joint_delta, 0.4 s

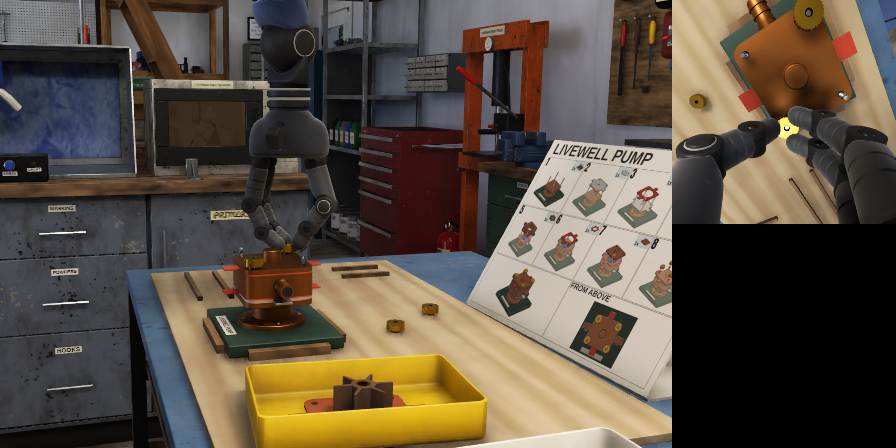R joints 117 14 -113 118 -64 16 55, 609 54 136, 1 0 -100, -73 69 -1, 6, tips 0 -15 175, 15 13 177, -15 13 177. Torso joints 657. Base. Camera 152 -927 331, 47 87 -16, 88 -47 1

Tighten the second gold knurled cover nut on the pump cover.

R475508531499463492937494t500502500i500499500m500499500 T498 B500500500
